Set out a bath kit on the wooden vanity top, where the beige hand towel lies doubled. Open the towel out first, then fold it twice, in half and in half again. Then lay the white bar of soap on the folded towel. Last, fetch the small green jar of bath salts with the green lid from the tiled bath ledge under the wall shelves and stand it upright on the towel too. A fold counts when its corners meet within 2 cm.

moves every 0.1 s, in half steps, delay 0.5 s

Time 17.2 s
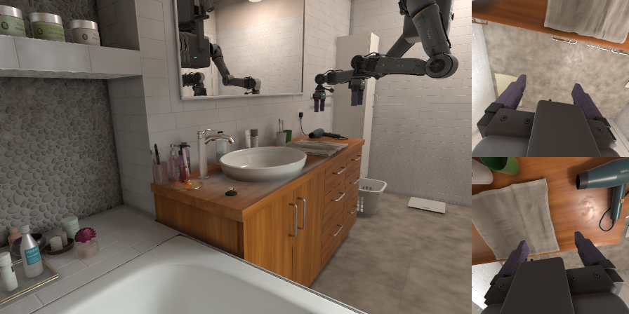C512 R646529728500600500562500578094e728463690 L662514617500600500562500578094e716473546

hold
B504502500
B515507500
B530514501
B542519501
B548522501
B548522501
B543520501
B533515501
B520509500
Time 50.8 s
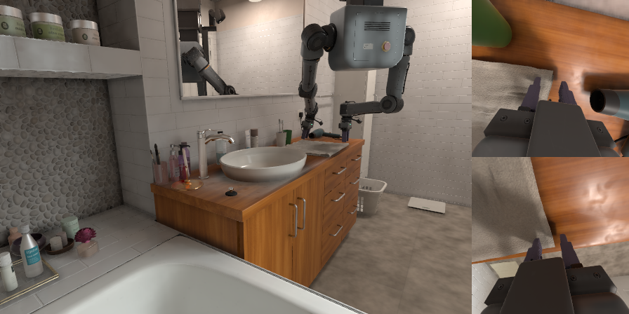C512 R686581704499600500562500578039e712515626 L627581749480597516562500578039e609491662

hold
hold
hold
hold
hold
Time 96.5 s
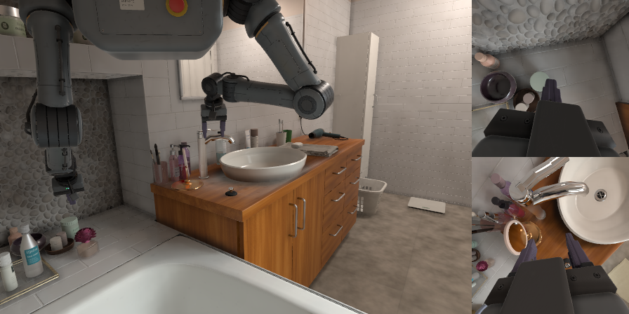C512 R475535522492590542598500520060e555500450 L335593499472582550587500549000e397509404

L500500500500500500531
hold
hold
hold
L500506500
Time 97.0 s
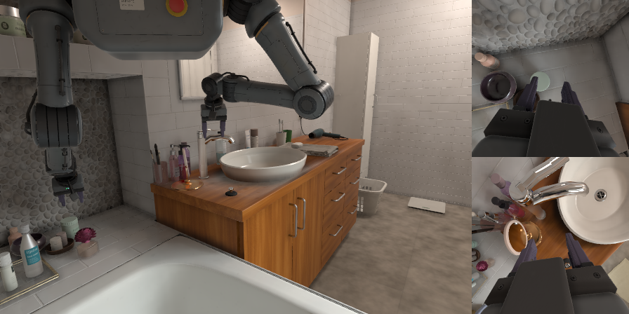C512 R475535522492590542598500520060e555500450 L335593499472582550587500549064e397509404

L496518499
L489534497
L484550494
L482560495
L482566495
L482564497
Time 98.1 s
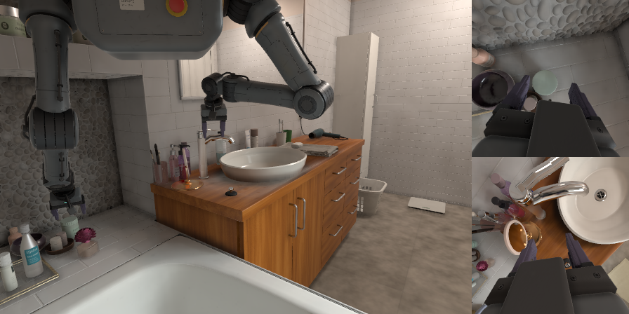C512 R475535522492590542598500520060e555500450 L331609498472582550587500549080e389512412

L496534507
L498528507
L497518505
L498508501
hold
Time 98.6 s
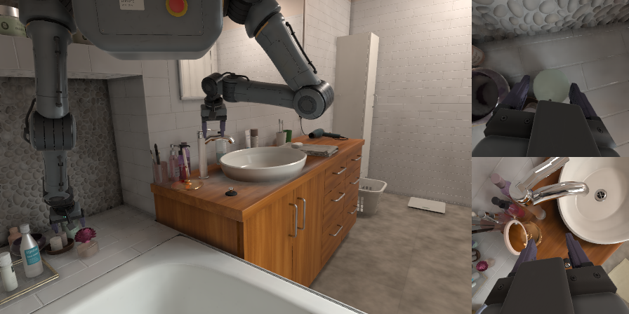C512 R475535522492590542598499520060e555500450 L328622499472582550587500549080e382514421

L499500498500500500460
L500500500500500500460
L500500500500500500460
hold
hold
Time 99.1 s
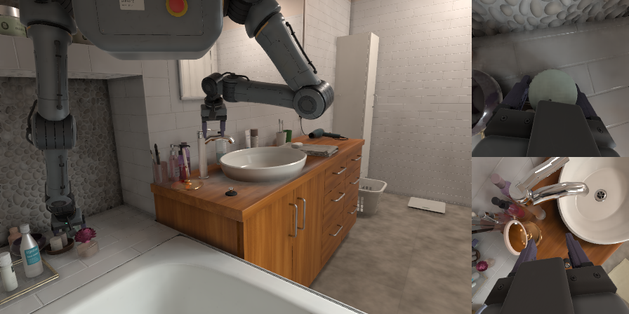C512 R475535522492590542598500520060e555500450 L327627500472582550587500549080e380514426

L500500500500500500460
L500500500500500500490
L502502499500500500490
L502502499500500500490
hold
hold
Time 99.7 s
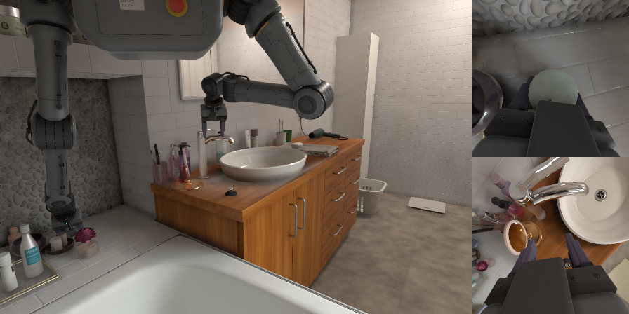C512 R475535522492591542598500520060e555500450 L327627500471582550587500549060e380514426

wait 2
L502492499
L502478499
L499458498
L499444496
L501434496
L503432497
L508430498
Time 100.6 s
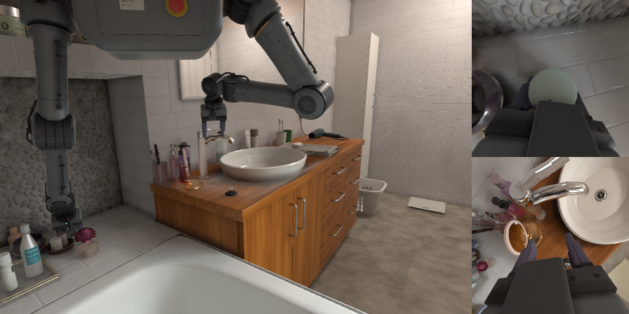C512 R475535522492590542598499520060e555500450 L328626500471582550587500549060e381514424

L514430498
L527428498
L539426499
L549424498e552480466
L556422498e555478467
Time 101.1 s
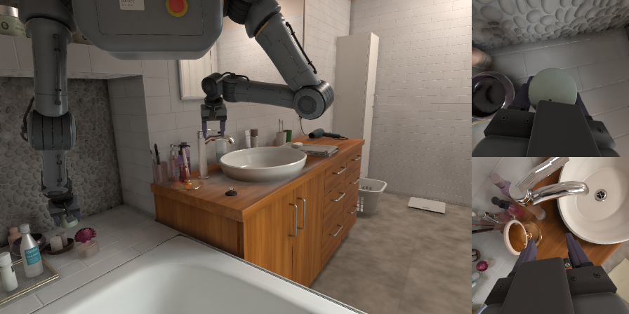C512 R475535522492591542598500520060e555500450 L329608499471582550587500549060e388512411

L558422499e551478468
L556422500e542476467
L554422500e517474457
L556422500e513474459
L556420498e507476460
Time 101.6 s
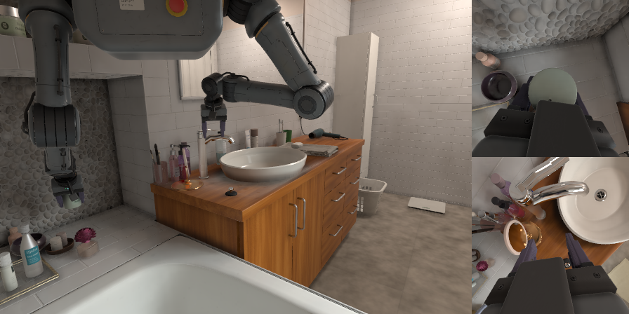C512 R475535522492591542598500520060e555500450 L338589498471582550587500549060e401507401

L556422500e500478465
L554426499e505480475
L548432500e497488482
L537450499e495496491
L523468499
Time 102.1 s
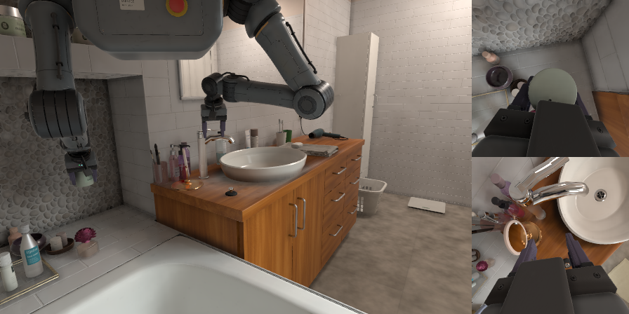C512 R475535522492591542598500520060e554500450 L354567498471582550587500550060e407500390

L513484500
L504494501
hold
hold
hold
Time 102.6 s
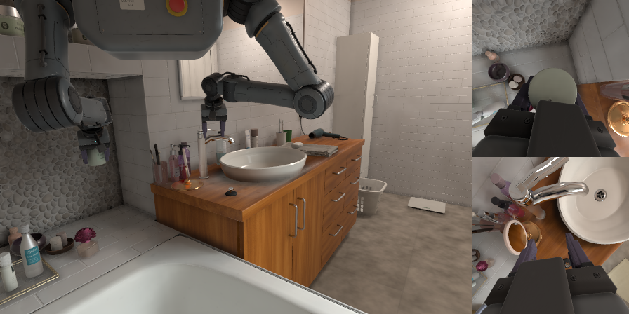C512 R475535522492591542598500520060e555500450 L367549497471582550587500549060e408497386

hold
Le477502494
Le462506491
hold
hold
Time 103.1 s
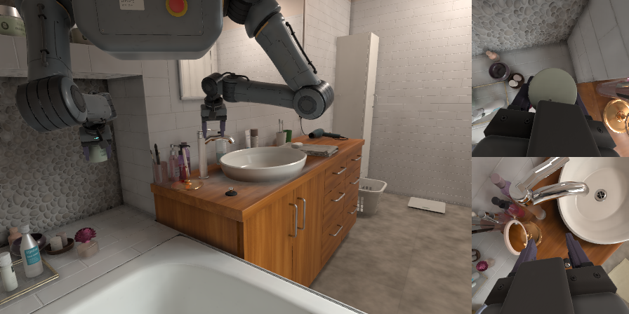C512 R475535522492590542598500520060e555500450 L368548498471582550587500549060e409497386

hold
hold
hold
B499499500
B496495500
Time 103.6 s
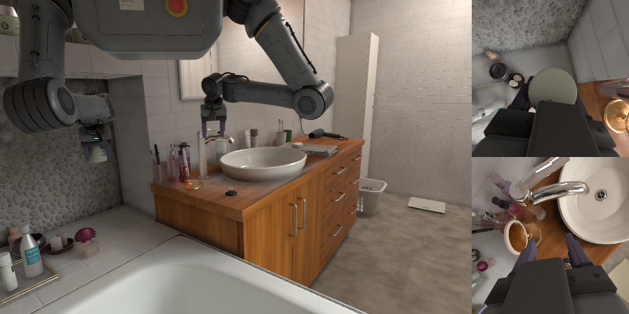C512 R475535522492591542598499520060e555500450 L368548498471582550587500549060e404498385

B490488500
B483479500
B477470501
B472463501
B467457501
B463453501
B461450501
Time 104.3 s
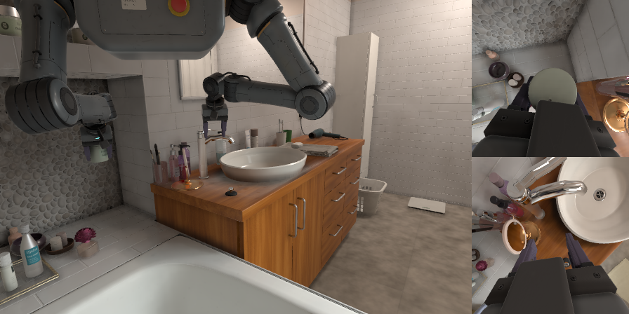C512 R480535519492590542598500520060e560500447 L373548495471582550587500549060e409498382

B460449500
B460449500
B461450501
B463452501
B466456501
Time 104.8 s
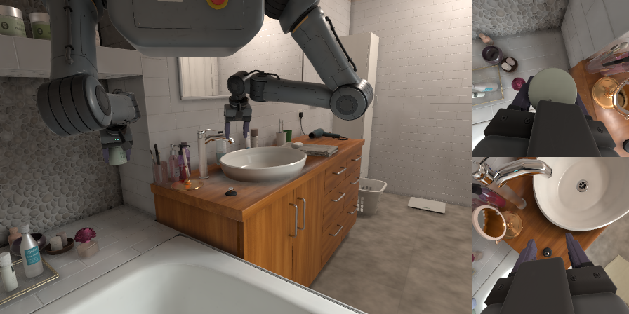C512 R507535505492591542598499521060e587500434 L400548481471582550587500550060e437498369

B469461501
B474468501
B481475500
B487483500
B494492500
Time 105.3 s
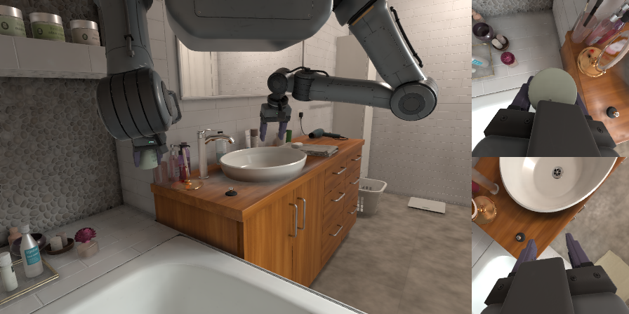C512 R536535491492591542598499521060e618500419 L429548467471582550587500550060e468498353

B499497500
B503497500
B506493500
B509489500
B512485500
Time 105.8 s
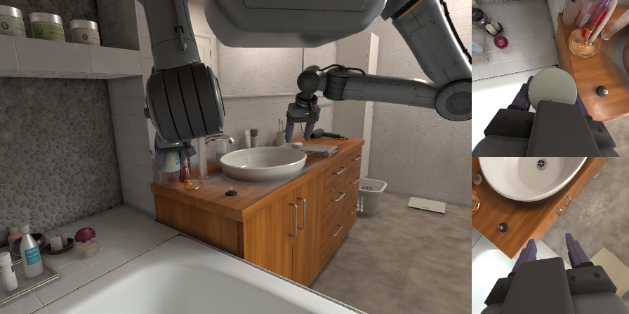C512 R552535483492590542598499521060e632500413 L445548458471582550587500550060e482498346

B515482500
B517479500
B519476500
B522472500
B525469500
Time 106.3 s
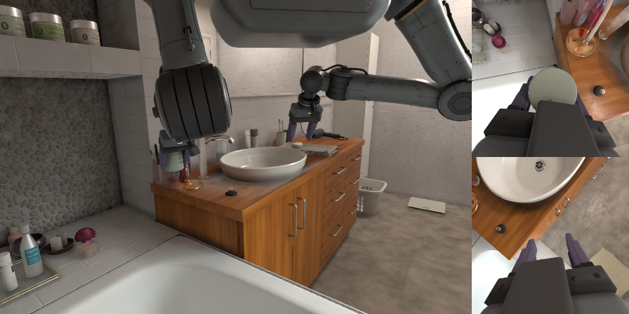C512 R555535487492591542598500521060e636500417 L448548462471582550587500550060e485498351

B528466500
B530464500
B532461500
B534459499
B536456499
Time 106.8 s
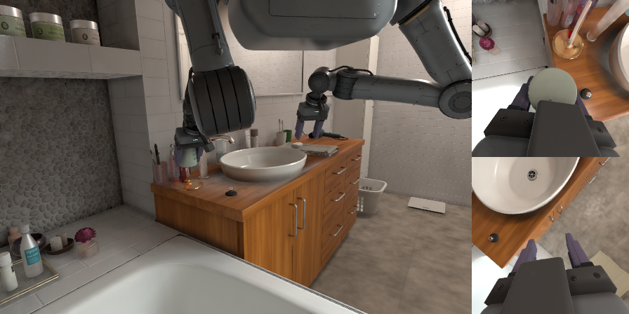C512 R567535502492591542598500521060e647500431 L460548477471582550587500550060e497498365

B537454500
B539452500
B541450500
B543448500
B544447500
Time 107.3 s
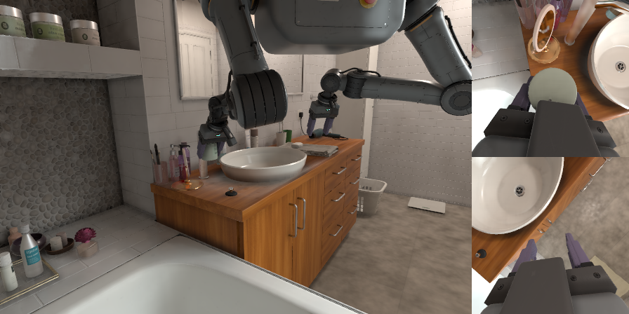C512 R583535522492590542598499521060e665500453 L476548497471582550587500550060e514498387

B544446500
B545445500
L500500500 B546444500
B546443500
B546443499
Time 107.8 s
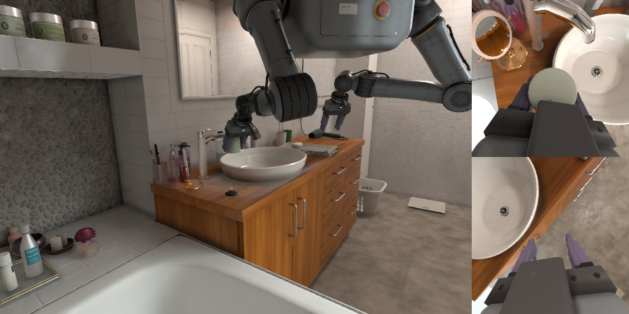C512 R605535549492590542598500521060e688500482 L498548525471582550587500550060e537498416

B547442499
B547443500
B547443500
B546444500
B546444500
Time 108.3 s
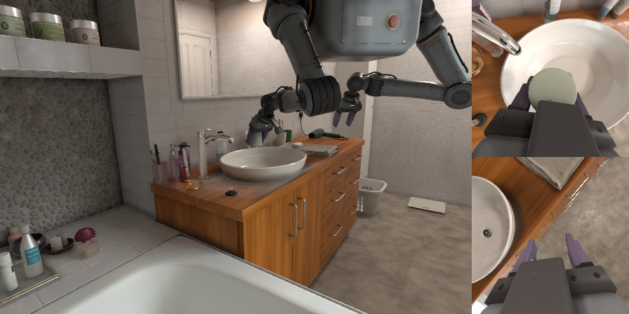C512 R630535581492590542598500521060e713500513 L523548556471582550587500550060e563498447

B545445500
B544446500
B542448500
B541450500
B540451499
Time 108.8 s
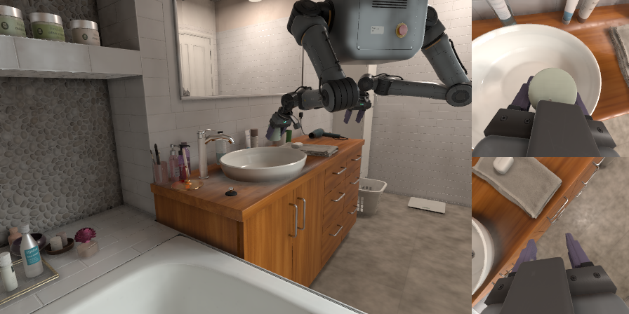C512 R659535615492590542598500521060e739500544 L552548591471582550587500550060e588498479

B539453499
B537455500
B535457500
B532460500
B530463500
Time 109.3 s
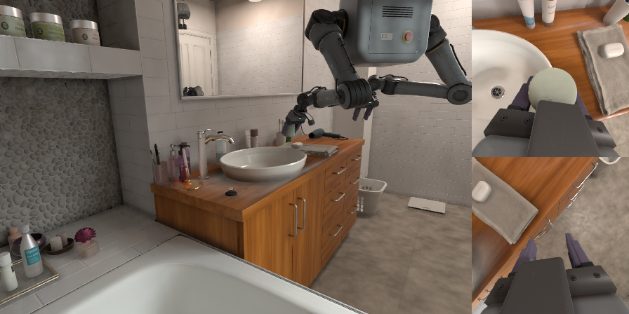C512 R680535641492590542598500521060e762500573 L573548617471582550587500550060e612498507

B529465500
B526468500
B523471500
B521474500
B519478500
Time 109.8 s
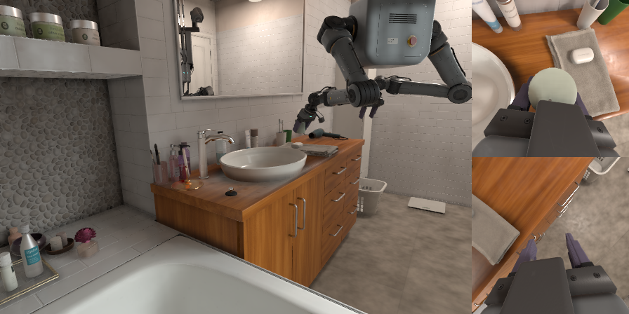C512 R700535665492590542598499521060e781500596 L593548641471582550587500550060e630498531

B516481500
B513484500
B510488500
B507492500
B504495500
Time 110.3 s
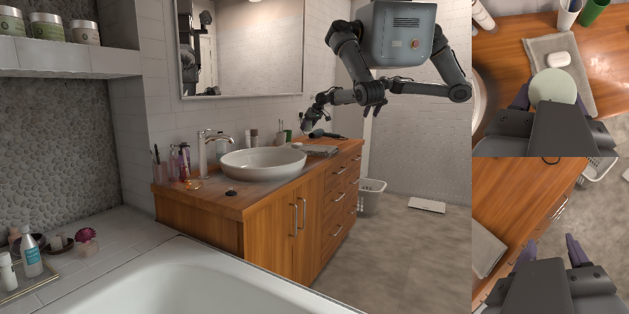C512 R713535682492591542598500521060e794500612 L606548657471582550587500550060e643498546

hold
hold
hold
hold
hold
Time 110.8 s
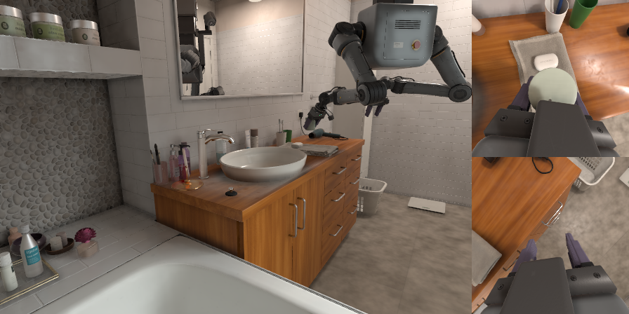C512 R719535689492590542598500521060e799500618 L612548665471582550587500550060e648498552

L508514500
L516532499
L530556497
L538576495
L538580495
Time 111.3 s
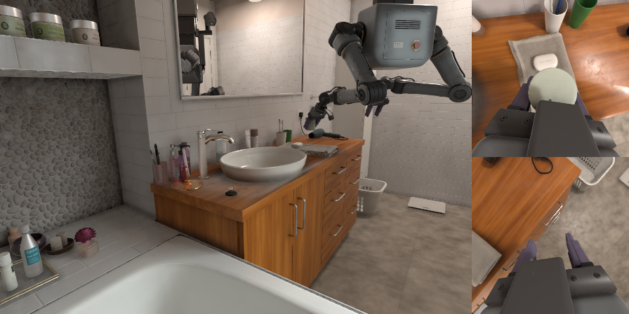C512 R719535689492590542598500521060e799500618 L612548664471582550587500550060e648498552

L532574497501502498500
L520560498
L508546498500500500500
L504536499
L502530499
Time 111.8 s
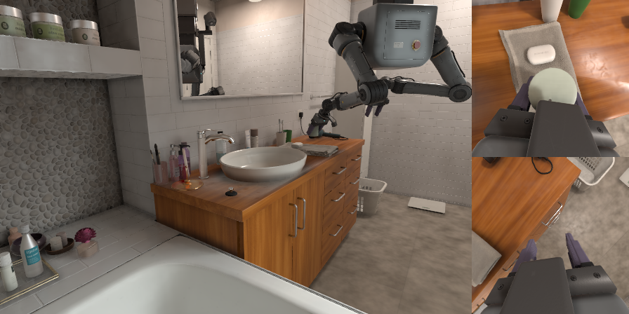C512 R719535689492591542598499521060e799500618 L620565664471582550587501550060e650497552

L500522500
L498514501500500500528
L498508501
hold
hold
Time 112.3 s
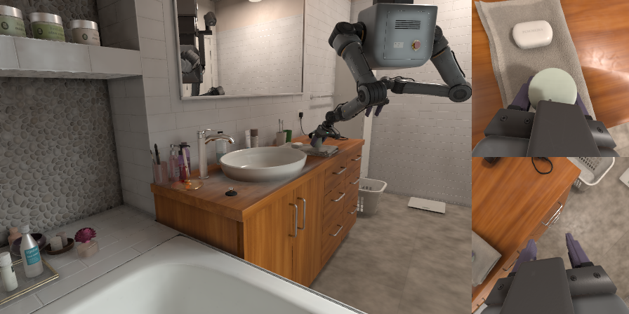C512 R719535689492590542598499521060e799500618 L623577664472582550587500549060e649499554

L500500500
hold
hold
hold
hold
hold
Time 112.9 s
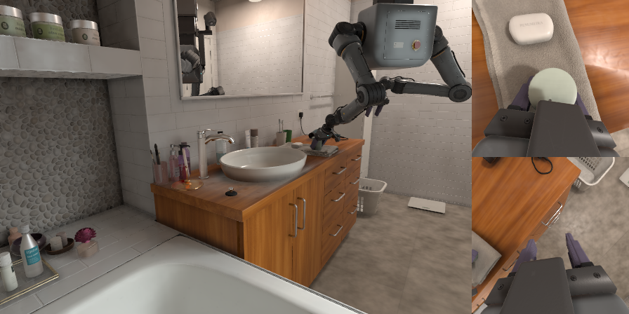C512 R719535689492590542598500521060e799500618 L622579664472582550587500549060e648499555

hold
hold
L503490495
L505478490
L508464485
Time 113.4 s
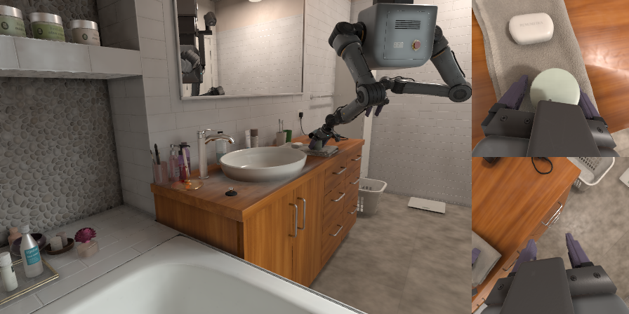C512 R719535689492590542598500521060e799500618 L622580664472582550587500549088e648499555

L511452480
L515442475
L518438468
L524436460
L526434455
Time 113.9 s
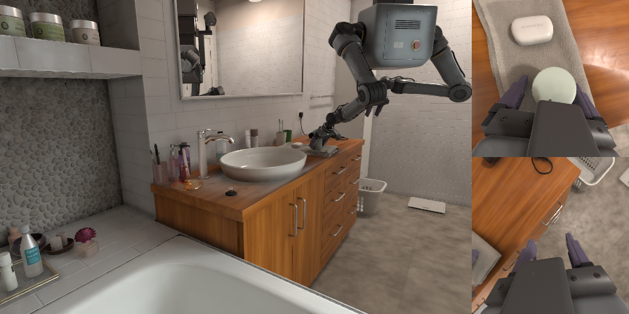C512 R719535689492590542598500521060e799500618 L624573661472582550587500549088e649497552

L526436453e512448455
L522442456e486458458
L518456468e468474468
L513472480e467488481
L507488489e481496491
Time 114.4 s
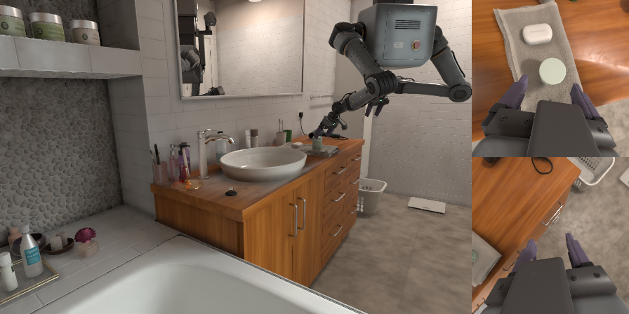C512 R719535689492591542598500521060e799500618 L630556651472582550587500549088e655486542

hold
L500500500
hold
hold
hold
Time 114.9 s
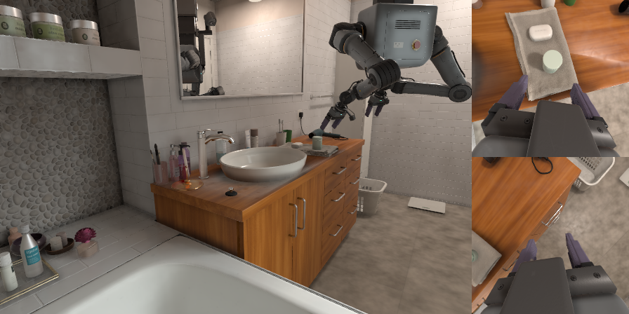C512 R719535689492590542598500521060e799500618 L634547644472582550587500549088e649479534

hold
hold
hold
hold
hold
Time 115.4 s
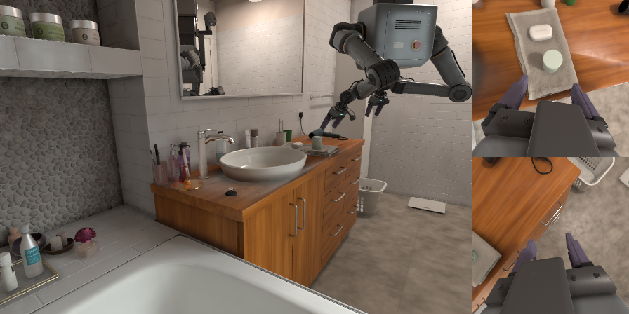C512 R719535689492590542598500521060e799500618 L633547644472582550587500549088e649479534

hold
hold
hold
hold
hold
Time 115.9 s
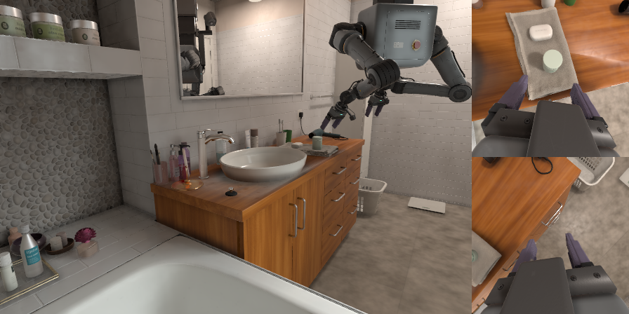C512 R719535689492590542598500521060e799500618 L633547644472582550587500549088e649479534

done
